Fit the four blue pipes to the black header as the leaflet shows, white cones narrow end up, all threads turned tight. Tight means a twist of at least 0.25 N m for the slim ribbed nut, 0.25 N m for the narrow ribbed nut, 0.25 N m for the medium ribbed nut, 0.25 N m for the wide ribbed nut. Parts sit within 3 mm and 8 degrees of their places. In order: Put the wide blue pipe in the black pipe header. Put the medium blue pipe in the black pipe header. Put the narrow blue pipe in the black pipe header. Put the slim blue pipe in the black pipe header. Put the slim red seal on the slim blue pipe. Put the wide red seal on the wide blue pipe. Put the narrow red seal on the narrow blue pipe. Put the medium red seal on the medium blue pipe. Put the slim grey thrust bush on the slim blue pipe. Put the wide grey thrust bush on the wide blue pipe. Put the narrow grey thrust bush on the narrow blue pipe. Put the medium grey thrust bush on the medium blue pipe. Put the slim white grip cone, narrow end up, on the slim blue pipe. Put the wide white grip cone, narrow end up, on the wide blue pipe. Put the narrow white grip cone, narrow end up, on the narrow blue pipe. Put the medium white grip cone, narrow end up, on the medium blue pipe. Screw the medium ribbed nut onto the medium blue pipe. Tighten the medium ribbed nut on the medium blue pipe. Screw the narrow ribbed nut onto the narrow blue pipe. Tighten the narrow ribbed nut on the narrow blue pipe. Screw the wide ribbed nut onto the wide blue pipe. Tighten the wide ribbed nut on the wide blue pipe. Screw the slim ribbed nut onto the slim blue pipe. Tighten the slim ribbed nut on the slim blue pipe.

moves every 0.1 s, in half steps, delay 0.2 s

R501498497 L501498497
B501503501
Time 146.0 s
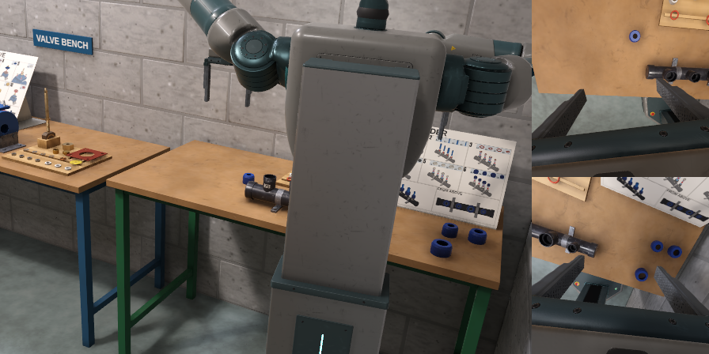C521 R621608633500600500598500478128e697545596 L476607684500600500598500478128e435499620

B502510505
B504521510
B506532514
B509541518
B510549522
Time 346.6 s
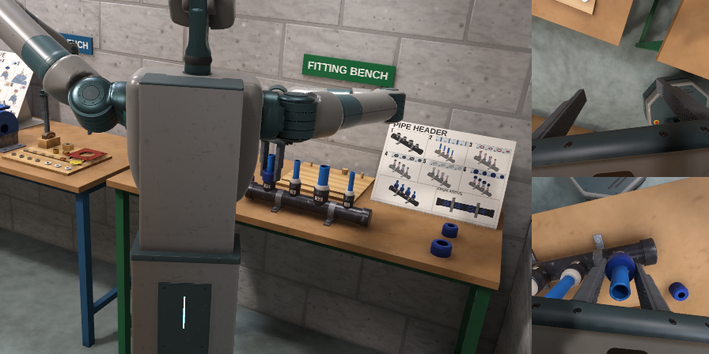C521 R516661660500600500433500574050e600589646 L345642682500600500600500507128e324534609

R502498498500526502490
R502498498500512502490
hold
hold
hold
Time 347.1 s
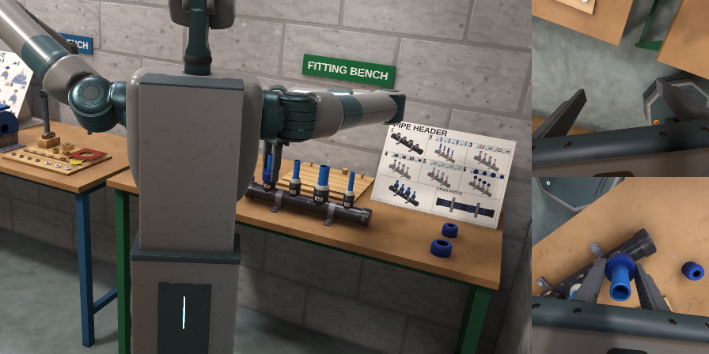C521 R516661660500600500456500590050e600590645 L345642682500600500600500507128e324534609

hold
R502498498500502500512
hold
hold
hold
R500500498500492500500
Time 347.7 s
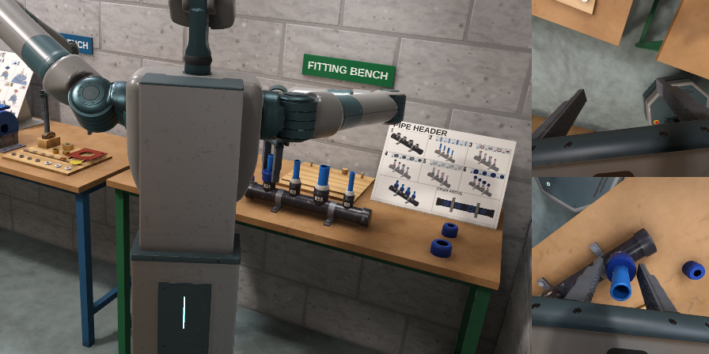C521 R516661660500600500457500590062e600590645 L345642682500600500600500507128e324534609

R500500498500462500500e500492502
R500500498500432500500
R500498498502412500500
R500498498500412500500
R502498498500438500500
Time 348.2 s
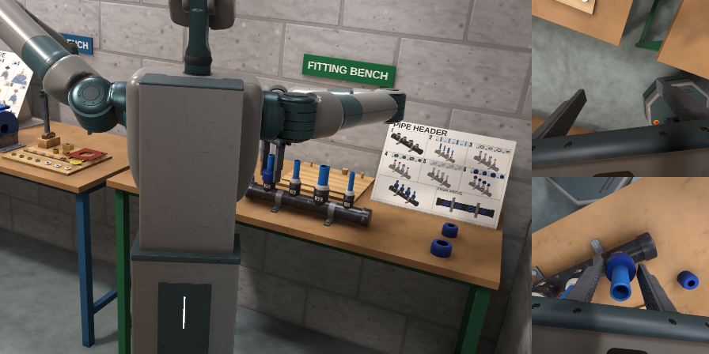C521 R516661660500600500438500579062e600589645 L345642682500600500600500507128e324534609

R502498498500466500500
hold
R500498498500496500460
R500498498500500500460
R500498498500500500460
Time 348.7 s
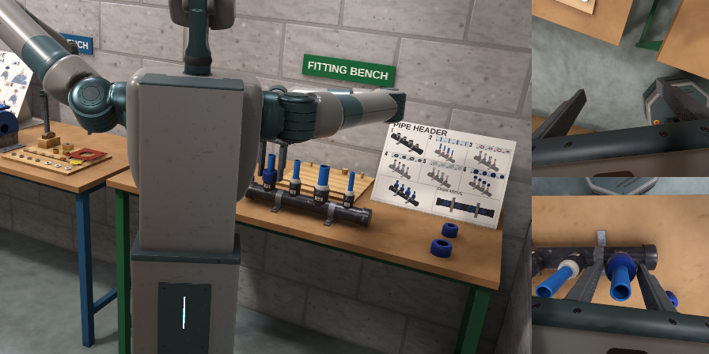C521 R516661660500600500415500553062e600589645 L345642682500600500600500507128e324534609

R502500498500500500490
R502500498500508500490
R502500498500534500490
R502498498500560500500e496498502
R502498498500582500500
R502498498500582500500
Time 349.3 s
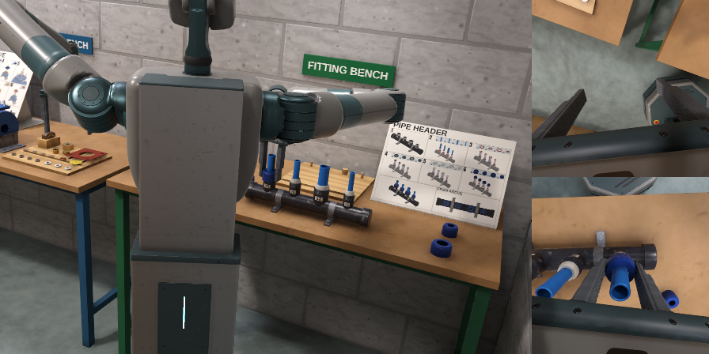C521 R516661660500600500419500559051e600589646 L345642682500600500600500507128e324534609

R502498498500558500500
hold
hold
hold
hold
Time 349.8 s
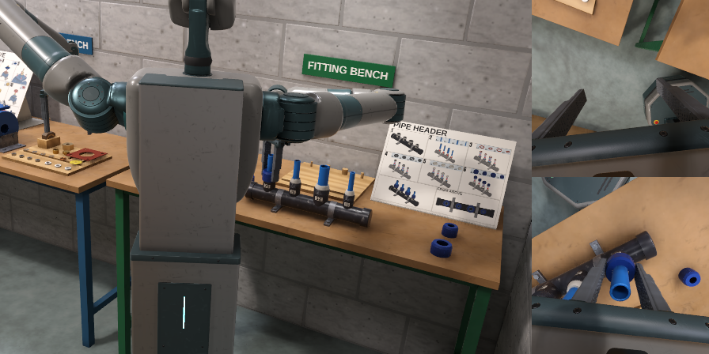C521 R516661660500600500448500585050e600589646 L345642682500600500600500507128e324534609

R502500498500504500512
hold
hold
hold
R500498498
